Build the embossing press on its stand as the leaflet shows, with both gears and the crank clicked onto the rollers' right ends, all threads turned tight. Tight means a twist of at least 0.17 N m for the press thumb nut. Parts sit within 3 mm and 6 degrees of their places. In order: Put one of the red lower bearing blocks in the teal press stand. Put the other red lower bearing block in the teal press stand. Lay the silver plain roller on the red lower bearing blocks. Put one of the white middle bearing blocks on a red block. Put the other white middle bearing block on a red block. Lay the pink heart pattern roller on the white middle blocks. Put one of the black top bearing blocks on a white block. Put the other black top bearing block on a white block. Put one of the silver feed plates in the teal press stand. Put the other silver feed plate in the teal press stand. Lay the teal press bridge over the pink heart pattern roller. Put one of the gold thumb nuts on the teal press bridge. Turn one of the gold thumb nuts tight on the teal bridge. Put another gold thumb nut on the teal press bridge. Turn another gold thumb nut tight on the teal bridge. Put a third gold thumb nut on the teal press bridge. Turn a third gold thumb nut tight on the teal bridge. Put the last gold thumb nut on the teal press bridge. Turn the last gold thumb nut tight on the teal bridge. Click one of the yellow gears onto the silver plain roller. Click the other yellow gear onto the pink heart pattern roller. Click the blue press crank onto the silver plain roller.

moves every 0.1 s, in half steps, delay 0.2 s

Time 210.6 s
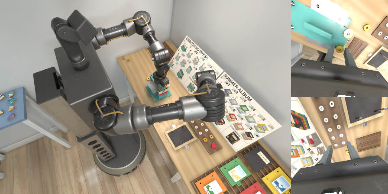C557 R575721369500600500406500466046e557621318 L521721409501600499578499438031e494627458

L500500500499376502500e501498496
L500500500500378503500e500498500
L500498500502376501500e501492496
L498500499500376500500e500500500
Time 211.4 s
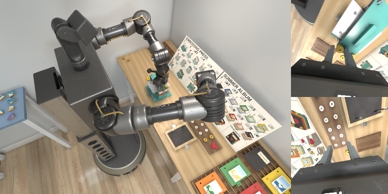C557 R575720369500600500406500466046e557621318 L521721409500600499537501593031e494628458

L498500499500512500500e500492497
L500500500500572500500
L500500500500610500500
L500500500501622498500e499472487
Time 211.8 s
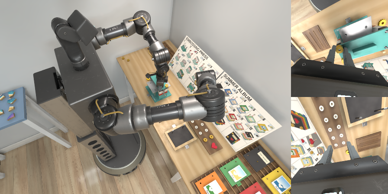C557 R575720369500600500406500466046e557621318 L521721409500600499528501596023e494626458

L500500500501624498500
L500500497500624500500
L500500497500622500500e499470484
L498500499500626497500
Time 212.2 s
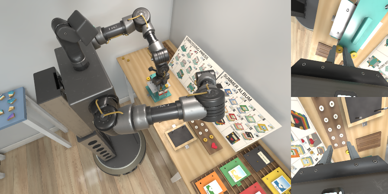C557 R575720369500600500406500466046e557621318 L521721409500600499590500543022e494621455

L498500499500626497500
L498500499500624500500e498470479
L498500499500624500500
L498500499501624498500e499488492
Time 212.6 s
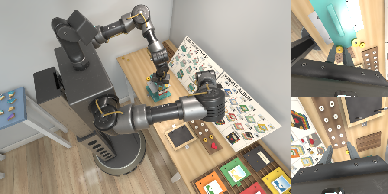C557 R575720369500600500406500466046e557621318 L522721409500600499585500448022e493614452

L498500499501624498500
L498500499500624500500e500500500
L498500499500624500500
L498500499500624500500e500502503
